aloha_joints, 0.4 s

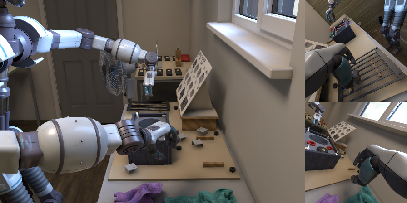R joints 70 71 -76 106 114 -18 -42, 680 -261 1035, 31 34 -89, 59 66 46, 40, tips 21 27 153, 33 88 155, 9 88 155. L joints 80 71 -87 77 126 -72 -98, 592 533 937, 0 0 -100, 1 100 0, 13, tips 24 -34 133, 26 -82 135, 8 -54 93. Torso joints 552. Base. Camera 657 -1186 1588, -2 93 -37, 100 1 -3
[1.394, 1.244, -1.527, 1.337, 2.206, -1.263, -1.702, 0.11, 0.024, -0.034, 0.133, 0.026, -0.082, 0.135, 0.008, -0.054, 0.093, 1.230, 1.231, -1.330, 1.854, 1.985, -0.315, -0.726, 0.34, 0.021, 0.027, 0.153, 0.033, 0.088, 0.155, 0.009, 0.088, 0.155, 0.552, 0.000, 0.000, 0.000]

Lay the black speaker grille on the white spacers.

[1.395, 1.244, -1.526, 1.334, 2.198, -1.268, -1.704, 0.11, 0.024, -0.034, 0.133, 0.026, -0.082, 0.135, 0.008, -0.055, 0.093, 1.230, 1.231, -1.330, 1.854, 1.984, -0.315, -0.725, 0.34, 0.021, 0.027, 0.153, 0.033, 0.088, 0.155, 0.009, 0.088, 0.155, 0.552, 0.000, 0.000, 0.000]
